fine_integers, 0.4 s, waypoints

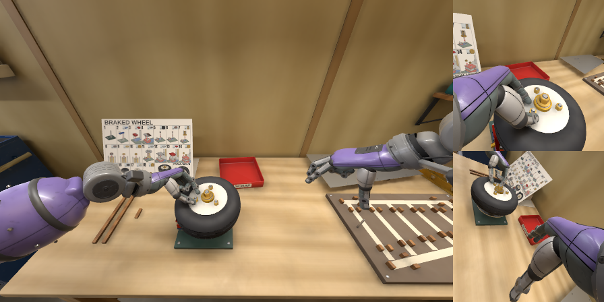R 416 -266 1070, 0 0 -100, 70 71 0, 96, tips 15 -12 123, 23 106 124, 6 106 125, -10 40 66. L 464 97 992, -15 -67 -73, -98 21 1, 12, tips 16 -27 125, 15 -64 125, 6 -43 73, -10 -40 66. Base. Head 0 34. Camera 164 0 1358, 83 0 -56, 0 -100 0
41580,-26569,106992,11960,29015,-2,9600,1528,-1220,12288,2350,10605,12412,622,10638,12549,-972,4047,6597,46385,9696,99159,15603,-19326,6111,1161,1591,-2688,12475,1514,-6373,12515,647,-4326,7340,-996,-4024,6605,0,0,0,12,6004

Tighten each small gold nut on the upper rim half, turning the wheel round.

41613,-26561,106969,11962,29017,-3,9600,1499,-1198,12280,2343,10626,12452,673,10684,12530,-970,4048,6588,48178,9507,99085,17890,-17751,6975,511,1339,-3043,12399,1450,-6448,12497,641,-4330,7380,-997,-4039,6645,5,-7,-1,8,6003
